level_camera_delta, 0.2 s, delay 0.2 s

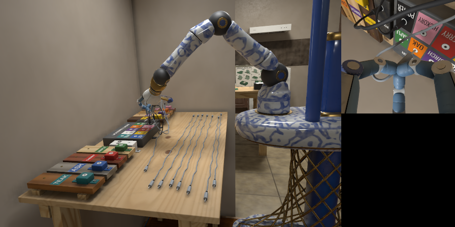R -141 250 1203, -39 68 63, -56 36 -74, 1, tips 0 -9 134, 5 3 131, -8 7 134. Base. Camera 395, -1 23 97, 100 6 0

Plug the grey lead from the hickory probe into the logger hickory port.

R491537514500500500499t500505496i495498497m507494494 B500500500
